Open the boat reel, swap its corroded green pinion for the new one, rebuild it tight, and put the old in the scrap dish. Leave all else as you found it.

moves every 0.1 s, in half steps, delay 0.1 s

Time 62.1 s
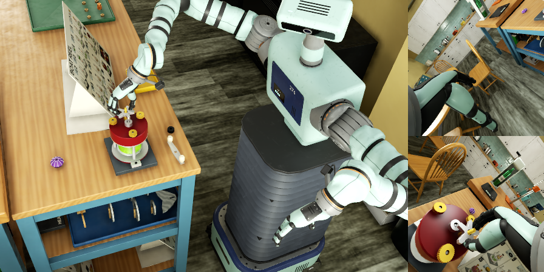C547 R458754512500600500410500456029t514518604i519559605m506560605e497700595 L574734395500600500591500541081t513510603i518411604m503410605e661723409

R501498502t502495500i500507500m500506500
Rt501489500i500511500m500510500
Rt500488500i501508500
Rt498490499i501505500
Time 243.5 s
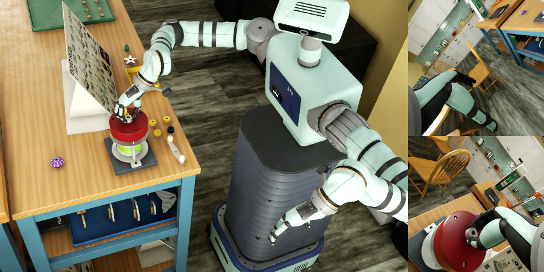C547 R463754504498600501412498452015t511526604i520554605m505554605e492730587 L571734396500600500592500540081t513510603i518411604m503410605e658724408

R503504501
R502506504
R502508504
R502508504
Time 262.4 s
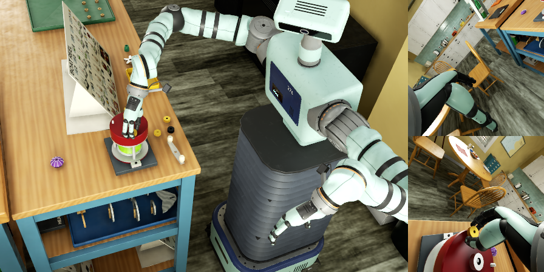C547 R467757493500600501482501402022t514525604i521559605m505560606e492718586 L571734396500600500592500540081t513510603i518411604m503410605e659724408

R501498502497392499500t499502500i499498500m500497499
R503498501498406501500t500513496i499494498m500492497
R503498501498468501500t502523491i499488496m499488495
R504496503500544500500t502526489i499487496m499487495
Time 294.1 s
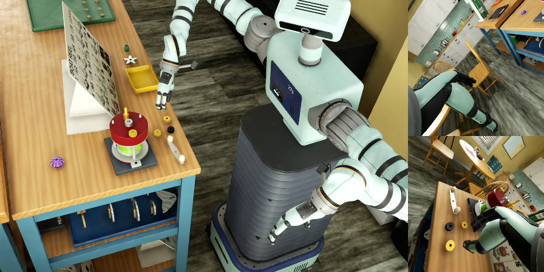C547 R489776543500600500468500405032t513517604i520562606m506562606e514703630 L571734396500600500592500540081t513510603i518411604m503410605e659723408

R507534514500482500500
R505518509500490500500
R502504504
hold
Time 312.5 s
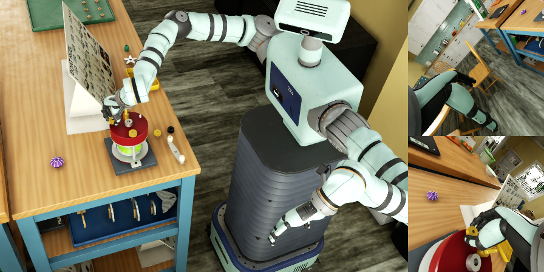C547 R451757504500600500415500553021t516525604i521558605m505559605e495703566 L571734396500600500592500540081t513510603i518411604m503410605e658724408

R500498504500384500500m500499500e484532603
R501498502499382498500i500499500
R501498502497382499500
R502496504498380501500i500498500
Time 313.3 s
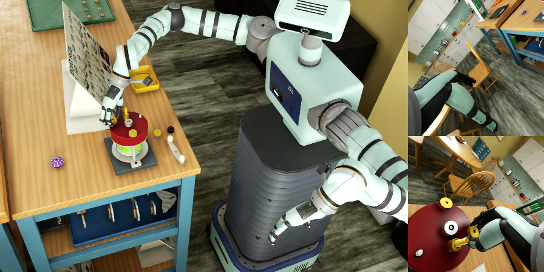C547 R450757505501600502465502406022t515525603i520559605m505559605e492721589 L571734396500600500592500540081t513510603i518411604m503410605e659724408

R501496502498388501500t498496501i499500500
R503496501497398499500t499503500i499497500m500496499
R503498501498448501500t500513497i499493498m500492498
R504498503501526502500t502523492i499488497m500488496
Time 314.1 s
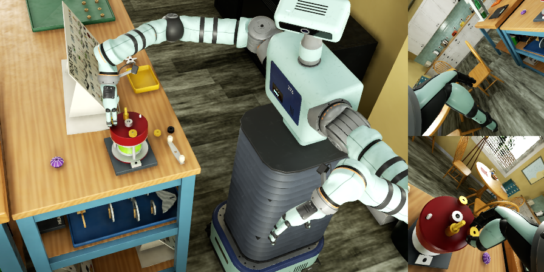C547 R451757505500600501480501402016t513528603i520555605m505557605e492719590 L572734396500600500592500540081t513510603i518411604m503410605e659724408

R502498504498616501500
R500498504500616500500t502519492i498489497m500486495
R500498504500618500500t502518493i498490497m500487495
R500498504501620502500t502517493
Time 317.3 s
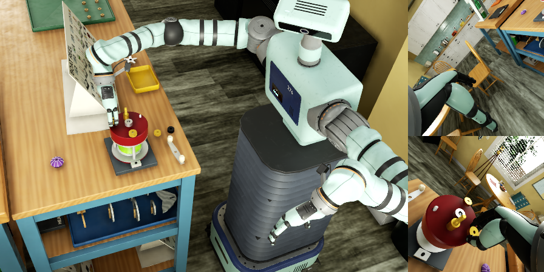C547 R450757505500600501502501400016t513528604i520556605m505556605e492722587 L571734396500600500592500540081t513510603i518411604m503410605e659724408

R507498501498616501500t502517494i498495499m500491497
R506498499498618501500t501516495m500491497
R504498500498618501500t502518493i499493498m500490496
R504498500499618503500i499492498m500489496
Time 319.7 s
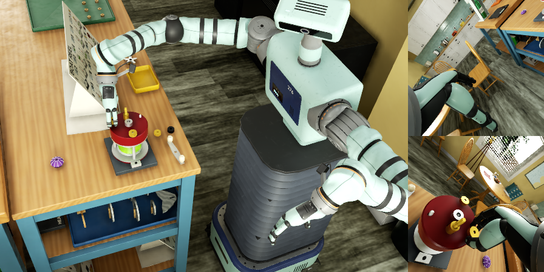C547 R450758505501600501528500404021t513524604i520557605m505559605e492723574 L571734396500600500592500540081t513510603i518411604m503410605e658724408

R504496503500524500500t502524491i498489496m500487495
R503496505501582502500t502526490i499489497m500489496e498494587
R503496505501608502500m499489496
R505496504500616500500m499488495
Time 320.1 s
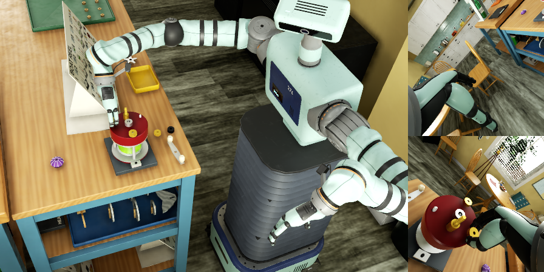C547 R450758505500600501502501400016t513527603i520554604m506556605e492721587 L571734396500600500592500540081t513510603i518411604m503410605e659724408

R504498503498616501500
R503498501498616501500t503519493i498491497m500489496
R504496503500618500500t502516495i498493498m500491497
R504498503501618502500t502513495i498494498m500492497
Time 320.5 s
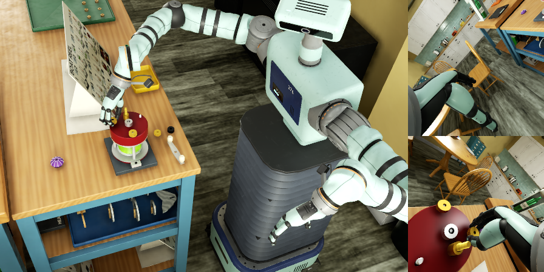C547 R451758504501600500424501436016t513528604i520554605m505557605e493710589 L572734395500600500592500540081t513510603i518411604m503410605e659724408

R502498504501618502500t502510497i499495499
R502498504501618502500t502508498m500493498
R502498504501618502500t501510497i499493498m500490497
R503496505501612502500t500506498i499496499m500495499
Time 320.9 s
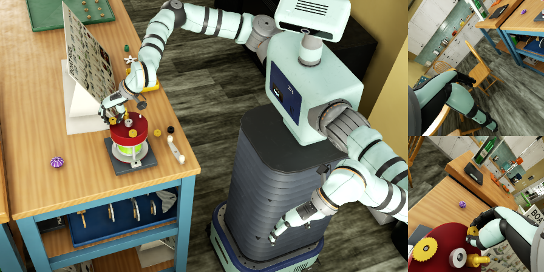C547 R451758504501600499402502520017t514527604i520556605m506557605e494703569 L571734395500600500592500540081t513510603i518411604m503410605e659724408

R503496505503602501500t499500500i499500500m499500500
R503496505503554501500t499500500i500501500m499502500
R504496507501476502500t499499500i500502500m500502500
R502498508501420502500t499498500i500502500m500502500
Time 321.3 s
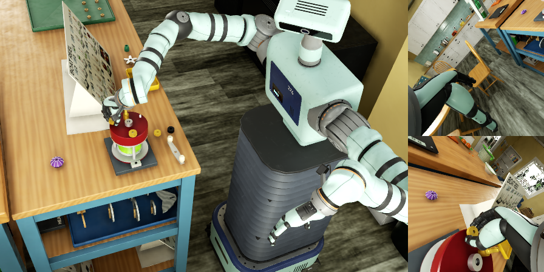C547 R451758504501600500424501565020t515526604i520558605m505559605e497701560 L571735395500600501592500540081t513510603i518411604m503410605e659724408

R502498508500394500500m500502500e477520600
R501496506498384501500m500501500e482528604
R501496502498382501500m500499500
R501496502500384500500m500498500
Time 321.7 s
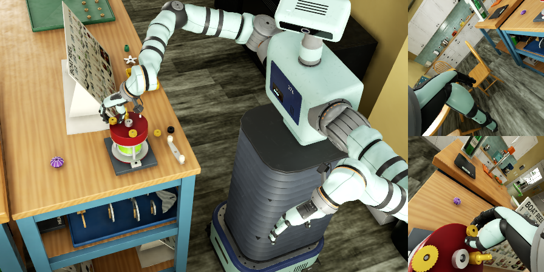C547 R451758505501600500400501490024t514524604i520560605m505560605e493707582 L571734396500600500592500540081t513510603i518411604m503410605e659724408

R500496504498382501500
R500496504497382499500
R498496505498384501500i500499499m500498499
R497496504498384501500m500498499
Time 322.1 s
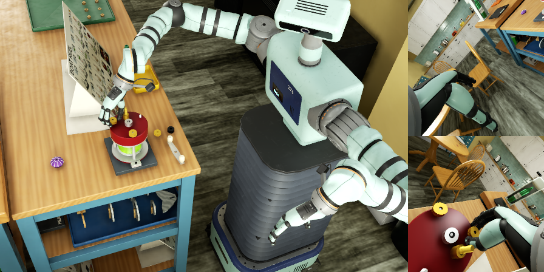C547 R451758505501600501436502423023t514524604i520560605m505560605e493714591 L571734396500600500592500540081t513510603i518411604m503410605e659724408

R497498504499384498500i500499500
R501498502497388499500t499500500i500497500m501500500
R503498501498398501500i500497501
R503496501499426503500t499498500i500496500
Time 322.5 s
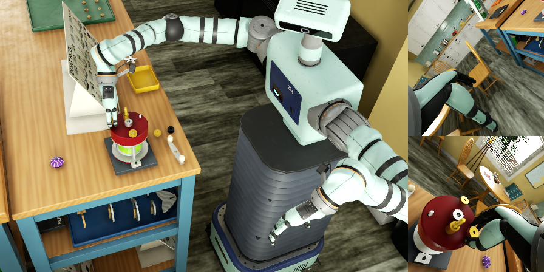C547 R450758505501600500528500404022t514524604i520558605m505559605e492723575 L571734396500600500592500540081t513510603i518411604m503410605e659724408

R504496500501466502500t500504499i500499500m500498500
Rt501515496i499495498m499493498
Rt502526491i498491497m499488496
R502496504500500500500t502526489i498490496m499489495
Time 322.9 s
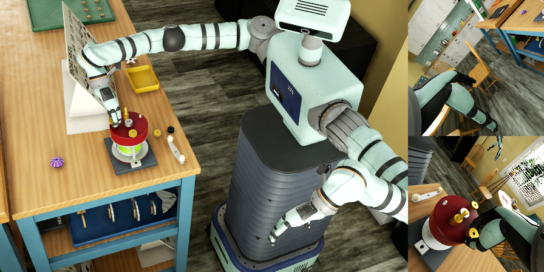C547 R450758505500600500550500413018t513525604i520554604m505557604e493722568 L571734396500600500592500540081t513510603i518411604m503410605e659724408

Rt502525489i499489496m499488495
Rm500487495
R503496501500522500500t502524490i499489497
R503496501501560502500i498490497
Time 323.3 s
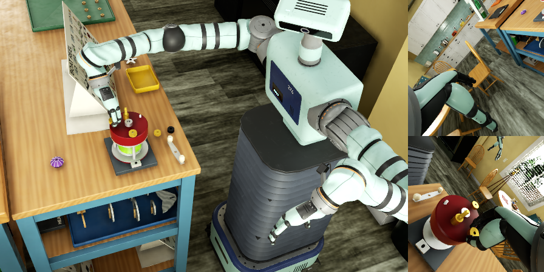C547 R450758505500600500548500412015t514527604i520553604m505556604e492722571 L571734396500600500592500540081t513510603i518411604m503410605e659724408

R503496501501590502500t501521492i498493498m499490497
R502496504500606500500t500514495i499496499m499494498
R502496504498614501500t499513496i499497499
R503498501498616501500t499512496m500494498
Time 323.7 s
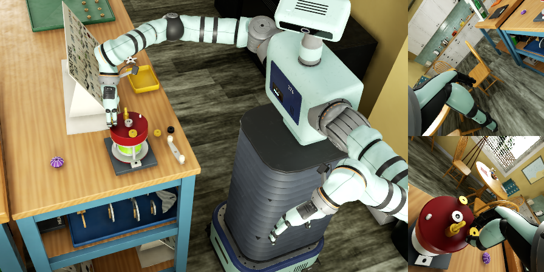C547 R450758505500600502480502402016t514527604i520554605m505557605e492719590 L572734396500600500592500540081t513510603i518411604m503410605e659724408

R503498501497616499500t499511497m500493498
R501498502497616499500t500513496i499495499
R501498502500618500500t502516494i499493498m499490496
R500498504503618501500t502517494i499492498m499489496
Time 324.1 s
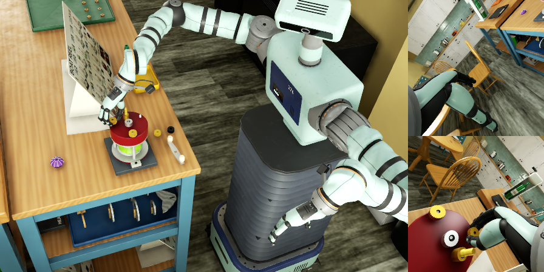C547 R451758504501600500411501454017t513527604i520555605m506558605e493709585 L571734395500600500592500540081t513510603i518411604m503410605e659724408

R500498504503618501500t501516494
R500496504503618501500t500517494i499491497m500489496
R503496505503612501500t500509497i499495499m500494498
R503496505503602501500t499500500i499500500m500501500
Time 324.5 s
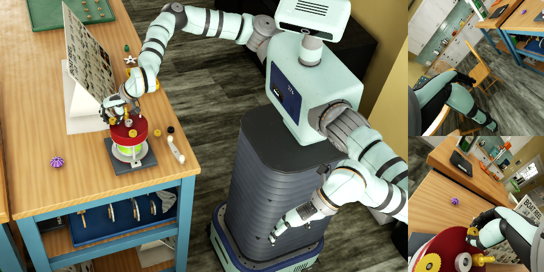C547 R450758504501600499409501541016t514527604i520555605m505557605e496702564 L571734395500600500592500540081t513510603i518411604m503410605e659724408

R503496505503552501500t499499500i500501500
R505496506502476499500t499499500i500502500m500502500
R505498509499420498500t499499500i500502500m500502500
R504498507499394498500t499499500m500502500
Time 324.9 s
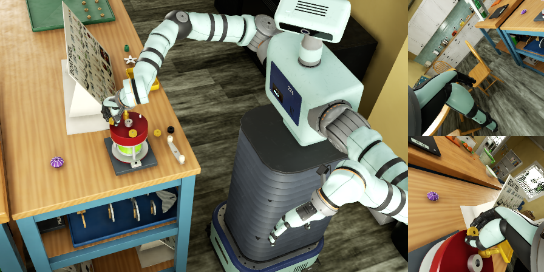C547 R450758504500600500420500560020t515526604i520557605m505559605e497702560 L571735395500600501592500540081t513510603i518411604m503410605e659724408

R503496505500384500500i500501500m500501500
R502496504500382500500m500498500e490538598
R501498502500382500500
R499496503500382500500
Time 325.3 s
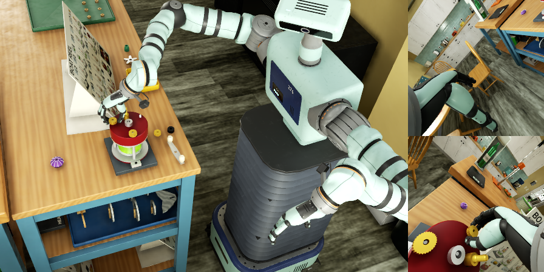C547 R451758505501600500405501469022t514525604i520560605m505560605e493710586 L571734396500600500592500540081t513510603i518411604m503410605e659724408

R498496505500382500500i500499500
R498496505499384498500i500498500
R497496504499384498500
R498498501497382499500
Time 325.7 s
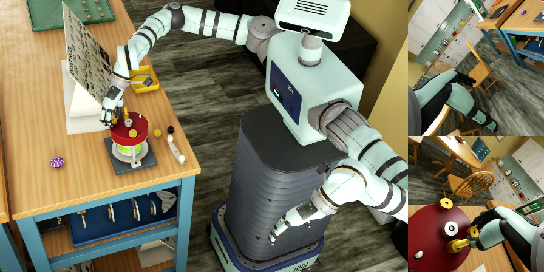C547 R450758505500600502464502407021t514525604i520558605m505559605e492720589 L571734396500600500592500540081t513510603i518411604m503410605e659724408

R501498502497388499500t499499500i500501500
R501496502498398501500t500509498i499496499m500496499
R503496501499446503500t501519494i499490498m500491497
R505498502501524502500t502526489i498487496m500488495e499514523
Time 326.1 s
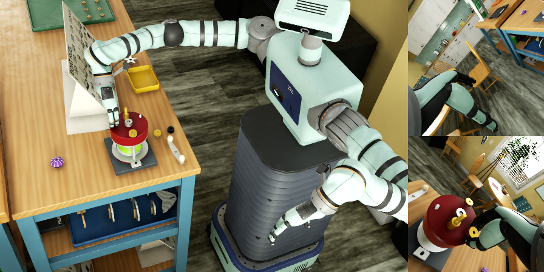C547 R450758505500600499541499409019t514525604i520556605m505557605e492723573 L571734396500600500592500540081t513510603i518411604m503410605e658724408

R504498503503582501500m500490496
R502496504501608502500t502526489i499490497m500489496
R504496503500614500500i499489497
R503498501500616500500
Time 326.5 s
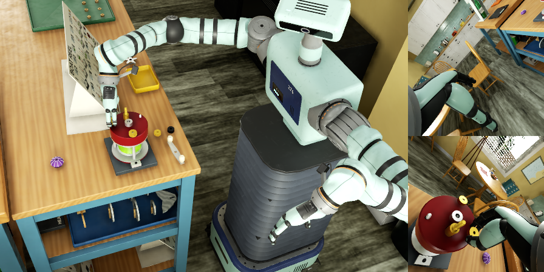C547 R450758505500600501479501402016t513527604i520555605m506556604e492722590 L572734396500600500592500540081t513510603i518411604m503410605e659724408

R503498501498616501500t503522491i498491497m499490496
R503498501498616501500t503517494i498494498m499492497
R503498501500618500500t503513496i499495499m499494498
R501498502501618502500t503510497i499496499m500495498
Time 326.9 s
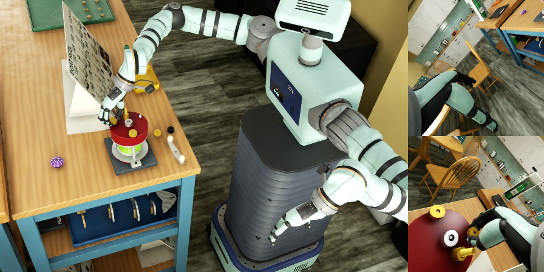C547 R451758504501600500411501454016t513527604i520555605m505557605e492712586 L572734396500600500592500540081t513510603i518411604m503410605e659724408

R501498502503618501500t503509497m500493498
R502498504503618501500e514462389
R502498504503612501500t500505499i500497499m500497499
R502496504503600501500t499500500i500499500m499500500
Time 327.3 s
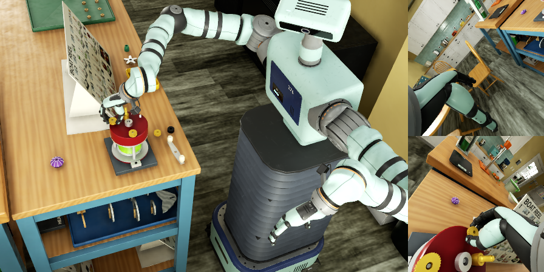C547 R451758504501600499405501531017t515527604i520556605m505557604e494706570 L571734395500600500592500540081t513510603i518411604m503410605e659724408

Rt498499500i500501500m500501500
R503496505503476501500t499499500i500502500m500502500
R504498507502418499500t500498500i500502500m500502500e480508574
R502498508499394498500t500498500i500502500m500502500
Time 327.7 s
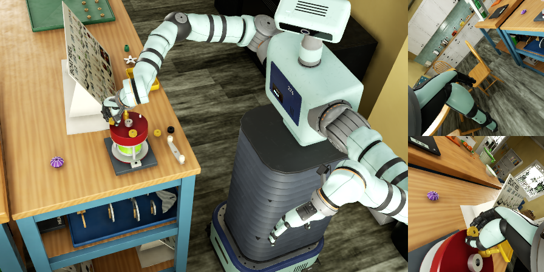C547 R451758504500600500415500553021t514525604i521558605m505559605e495704566 L571734395500600500592500540081t513510603i518411604m503410605e658724408

R501496506500386500500
R502496504500382500500m500499500
R501496502500382500500t500498500m500498500
R499496503500382500500t500497500i500499500
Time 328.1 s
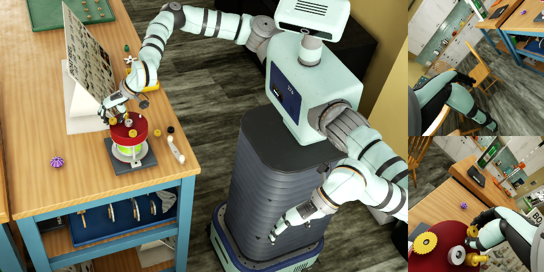C547 R451758505501600501405501469024t514523604i521560605m505560605e492712586 L571734396500600500592500540081t513510603i518411604m503410605e658724408

R500496504499382498500
R498496505497382499500m500498500
R497498504497384499500
R499498503499384498500
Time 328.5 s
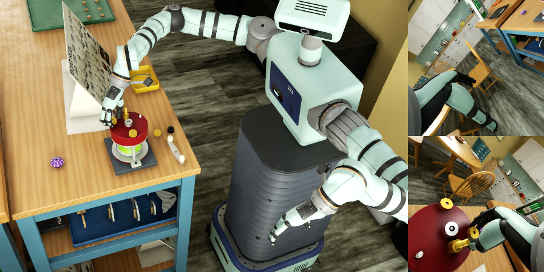C547 R451758505500600501455501411026t513521604i521559605m505559605e492719591 L571734396500600500592500540081t513510603i518411604m503410605e659724408

R501498502497388499500t499504500i499495500m500501500
R500498500498398501500t500506499i499497499m500497499
R503496501498426501500t501515496i499492498m500492497
R505496502500466500500t502523491i498488496m500487495
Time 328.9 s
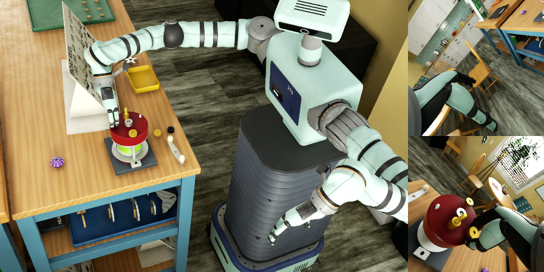C547 R450758505500600500537500407022t513523604i520557605m505558605e492724574 L571734396500600500592500540081t513510603i518411604m503410605e658724408

Rt502524491
Rt502525490i499490497m500489496
Ri499490497m499488496
R504496503501522502500
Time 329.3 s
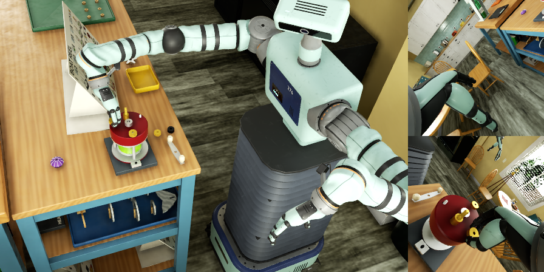C547 R450758505501600500550499414016t513526604i520553604m505556604e493723568 L571734396500600500592500540081t513510603i518411604m503410605e659724408

R502496504501560502500
R502496504501590502500t502522491i498492497m500490496e496498597
R502496504500608500500t502518493i499493498m501492497
R504496503500614500500t501515495i499494499m501493498
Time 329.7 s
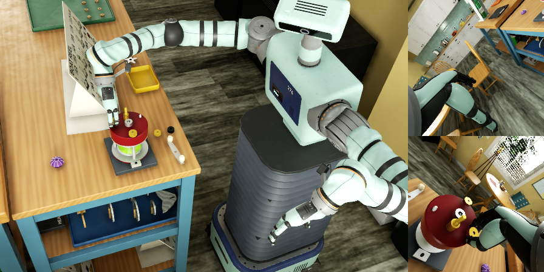C547 R450758505500600501502501400016t513526604i520554605m504555604e492722587 L572734396500600500592500540081t513510603i518411604m503410605e659724408

R504498503498616501500t501514496i499494499m501493498
R504498503498616501500t501512496
R504498503498618501500t501510497i499495499m500493498
R503498501500618500500t502507498i499496499m500494498
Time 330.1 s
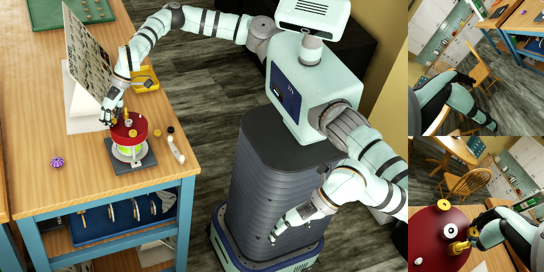C547 R451758505501600501424501435017t512526603i521555605m505557605e493712589 L571734396500600500592500540081t513510603i518411604m503410605e659724408

R503498501500618500500
R502498504501618502500t502509497i498495498m500492497
R502498504503618501500t502512497i498493498m500491497
R502496504503612501500t500506499i499496499m500496499
